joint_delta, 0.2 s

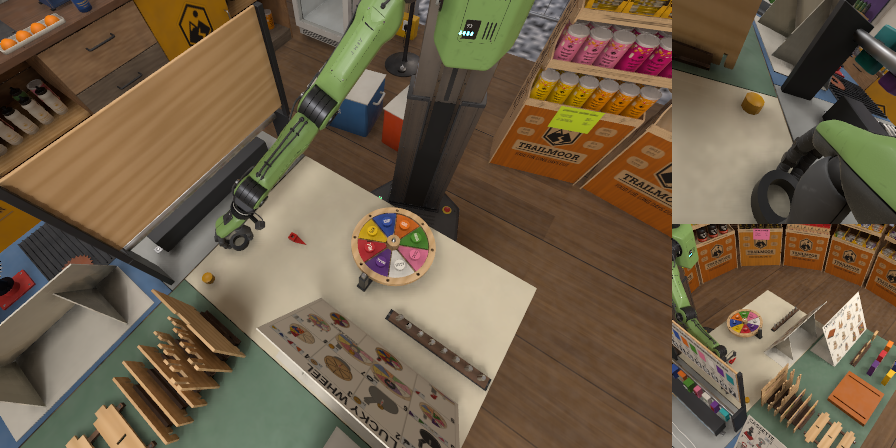R joints 32 31 42 -51 47, 562 -547 16, 1 0 -100, 52 -85 0, 51, tips 15 14 125, 24 80 126, 6 80 125, -10 41 64. Torso joints 829. Base. Camera 845 -105 849, -43 -17 -89, -25 97 -6

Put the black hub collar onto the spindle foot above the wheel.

R494503523480507484t501511499i499493499m500493499r500500497 B500500500
